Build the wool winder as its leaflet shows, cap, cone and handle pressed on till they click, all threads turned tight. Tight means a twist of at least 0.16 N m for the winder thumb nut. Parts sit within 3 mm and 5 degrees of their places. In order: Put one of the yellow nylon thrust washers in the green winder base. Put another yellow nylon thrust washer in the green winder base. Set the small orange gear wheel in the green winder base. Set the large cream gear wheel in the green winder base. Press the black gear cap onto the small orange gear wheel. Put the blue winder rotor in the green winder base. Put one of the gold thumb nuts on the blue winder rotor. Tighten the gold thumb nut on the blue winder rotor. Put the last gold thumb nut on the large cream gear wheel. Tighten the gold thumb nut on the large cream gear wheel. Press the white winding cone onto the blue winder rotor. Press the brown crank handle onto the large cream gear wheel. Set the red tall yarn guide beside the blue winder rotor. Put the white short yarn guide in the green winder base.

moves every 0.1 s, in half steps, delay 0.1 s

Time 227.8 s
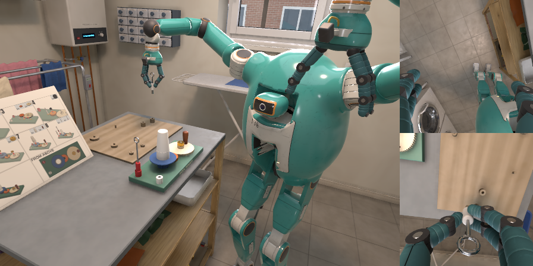C525 R452574539500600500403500524005t500487645i512510647m488510647e505516591 L563532371499600500434500575126t500575645i512426647m488426647e629509366

R521470398500498500500
R521480398
R523484396
R523488396
R521492396e441510420
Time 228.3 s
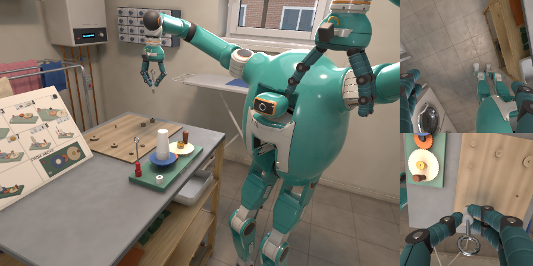C525 R457567511500600500403499523005t500487645i512510647m488510647e489521577 L563532371499600500434500575126t500575645i512426647m488426647e629509366

R521498394498498498500
R523498394
R523502394
R523504396
R521510398
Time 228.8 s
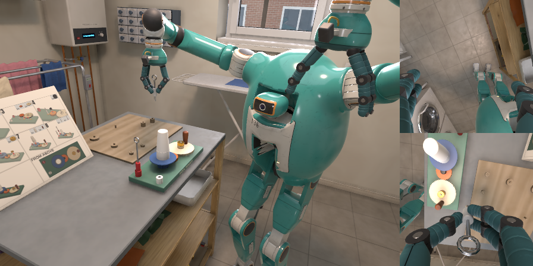C525 R463566482500600500403500522005t500487645i512510647m488510647e474524554 L563532371499600500434500575126t500575645i512426647m488426647e629508366

R521512398
R523520398e488508404
R522526400e495506407
R520536402
R520544406
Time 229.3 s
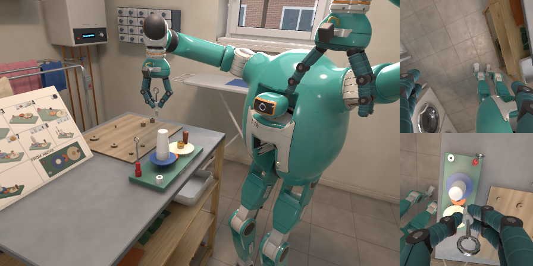C525 R469570454501600500403500522005t500487645i512510647m488510647e469527527 L563532370499600500434500575126t500575645i512426647m488426647e629509366

R519560414500498500500
R516570421
R512582437
R510590451t500509496i500494498m500494498
R506588468
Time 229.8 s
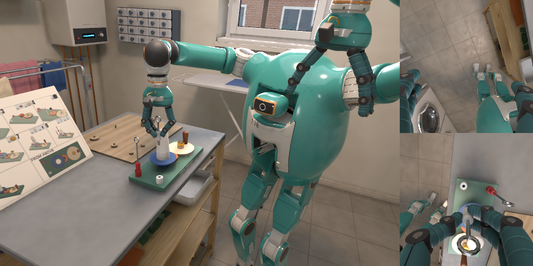C525 R473587432501600501402500521005t500487645i512510647m488510647e471536505 L563532370499600500434500575126t500575645i512426647m488426647e629508366

R504582482e502536486
R501560492
R500538498
R500518500
hold
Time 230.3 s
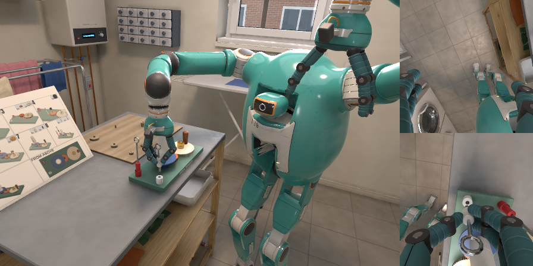C525 R474606427500600500402500521005t500488645i512510647m488510647e472545501 L563532370499600500434499575126t500575645i512426647m488426647e629509366

hold
hold
R500502500500502502500
R502504500
R502506500500504502500
R500508500500506502500
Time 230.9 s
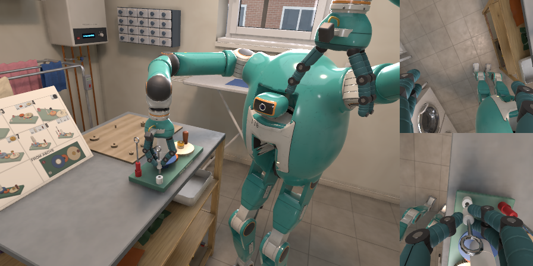C525 R474607427499600500402499522005t500488645i512510647m488510647e472545501 L563532370499600500434499575126t500575645i512426647m488426647e629509366

R500510500500506504500
R500510500500506504500
R500510500500506502500
R502512500
R500512500
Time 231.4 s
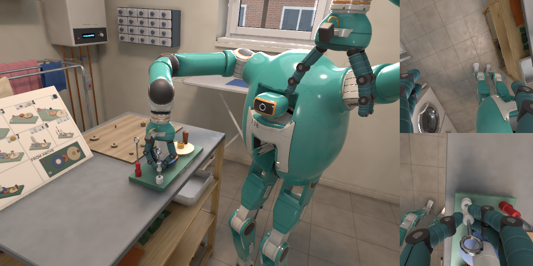C525 R474610427497600500404497528005t500488645i512510647m488510647e472546501 L563532370499600500434499575126t500575645i512426647m488426647e629509366

R500510500500500502500
R500510500
R500512500
R500512500
R500512500
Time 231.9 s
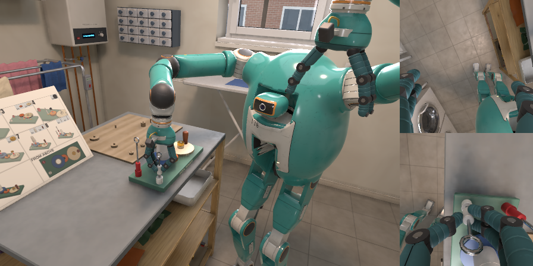C525 R474613427496600500404496528005t500488645i512510647m488510647e472548501 L563532370499600500434499575126t500575645i512426647m488426647e629509366

R500512500
R500512500
R500508500
hold
hold
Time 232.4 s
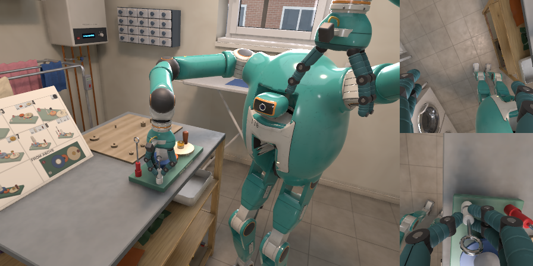C525 R474616427496600500404496528005t500488645i512510647m488510647e472550501 L563532370499600500434499575126t500575645i512426647m488426647e629509366

Rt500505498i500495498m500495498
R500502500t500502500i500499500m500499500
Rt500499500i500501500m500501500
Rt500498500i500502500m500502500
Rt500497500i500504500m500504500
Rt500495500i500506500m500506500
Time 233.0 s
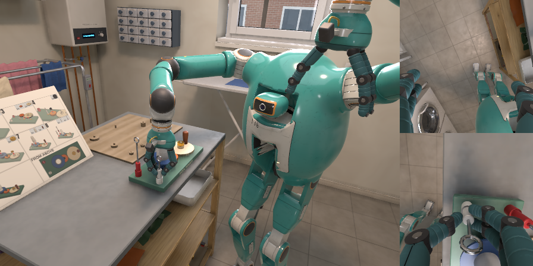C525 R474616427496600500404496528008t500486645i512511647m488512647e472550501 L563532370499600500434499575126t500575645i512426647m488426647e629509366

Rt500492500i500510500m500510500
Rt500494500i500507500m500507500
hold
R500498500
R500488500m500500499
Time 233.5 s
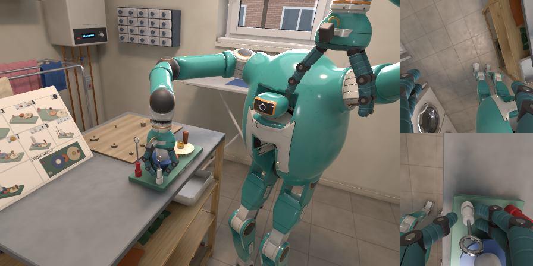C525 R474616427496600500404496528025t500478646i512521647m488521647e472550501 L563532371499600500434499575126t500575645i512426647m488426647e629509366

R498472500
R500452500
R500440500
R500434500
R500432500t500496500i500504499m500504500
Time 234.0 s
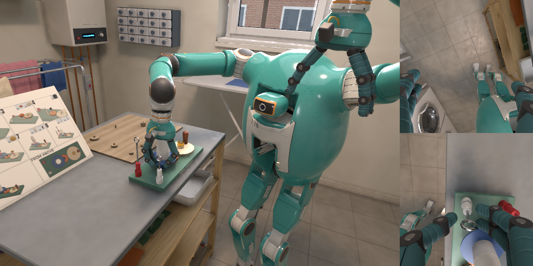C525 R474607427496600500404496528026t500478646i512521647m488521646e472545501 L563532371499600500434499575126t500575645i512426647m488426647e629509366

R500428500t500488500i500512499m500512500
R500424502t500480500i500520500m500520500e504456499
R500416504t500479500i500521500m500521500e506450499
R499410506500500498500t500486500i500514500
R501408510
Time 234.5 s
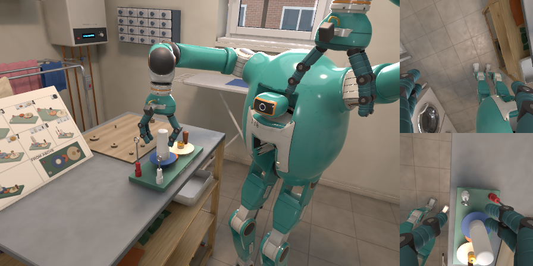C525 R474586427496600500404496528061t500460646i512538647m488538647e473534501 L563532370499600500434499575126t500575645i512426647m488426647e629508366

R498410514502500498500
R497422522502500496500
R497438526500500496500
R497464526500500496500e499476522
R497484522500500496500e497480522
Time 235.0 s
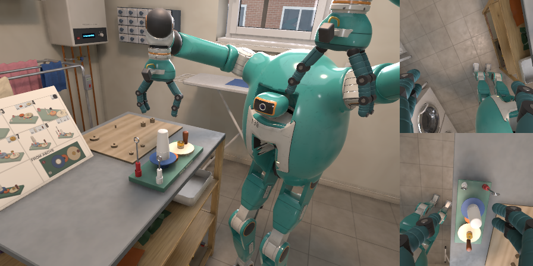C525 R474564432499600500404499528074t500454646i512545647m488545646e474525504 L563532370499600500434499575126t500575645i512426647m488426647e629508366

R501496512
hold
hold
hold
hold
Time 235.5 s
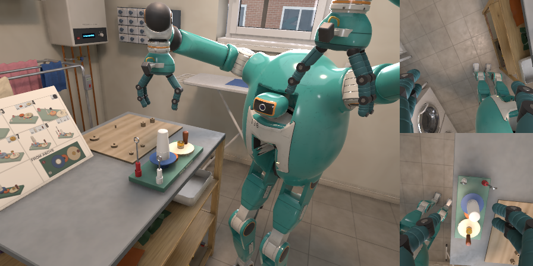C525 R473562435500600500404500528075t500454646i512545647m488545646e473522507 L563532370499600500434499575126t500575645i512426647m488426647e629509366

hold
hold
hold
hold
hold
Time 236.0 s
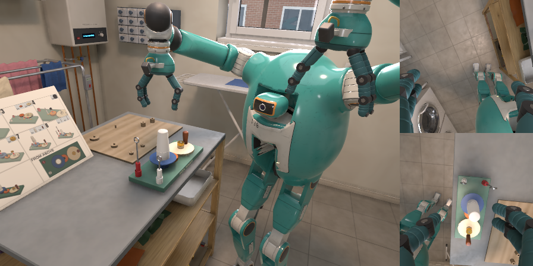C525 R473562435500600500404500528075t500454646i512545647m488545646e473522507 L563532370499600500434499575126t500575645i512426647m488426647e629509366

hold
hold
hold
hold
hold
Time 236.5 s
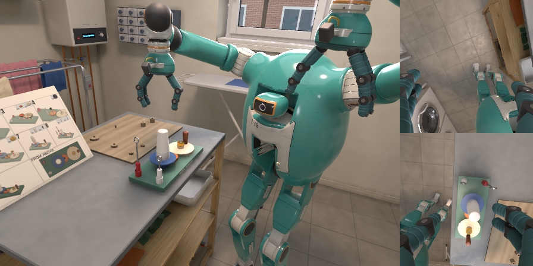C525 R473562435500600500404500528075t500454646i512545647m488545646e473522507 L563532370499600500434499575126t500575645i512426647m488426647e629509366

done
